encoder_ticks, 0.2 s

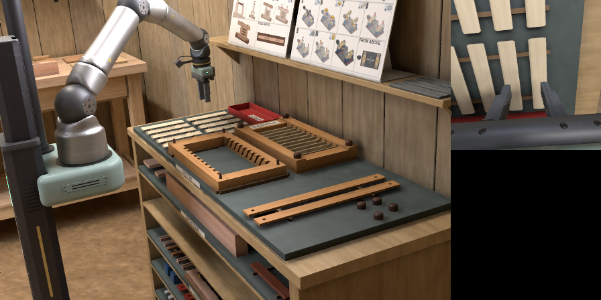R joints -35 46 -3 74 2 59 31, 572 341 112, 1 0 -100, 0 100 0, 44. Torso joints 480. Base. Camera -215 -1664 640, 37 87 -33, 91 -42 -8
1655,2575,2014,2891,2073,2724,2406,44,480,0,0,2048

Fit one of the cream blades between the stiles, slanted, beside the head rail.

1656,2575,2014,2891,2073,2724,2405,44,480,-1,18,2048
